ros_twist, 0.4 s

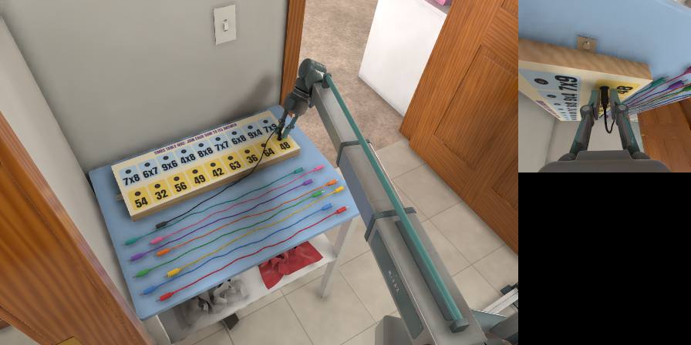R 475 -743 62, 30 49 -82, -85 52 0, 16. Base. Camera 378 222 1030, 11 -62 -78, -98 -20 2

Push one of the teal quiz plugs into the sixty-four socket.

twist: {linear: {x: -0.007, y: -0.012, z: 0.023}, angular: {x: -0.01, y: 0.00, z: -0.01}}
gripper: {position: 0.022}
cmd_vel: {linear: {x: 0.000, y: 0.000}, angular: {z: 0.000}}
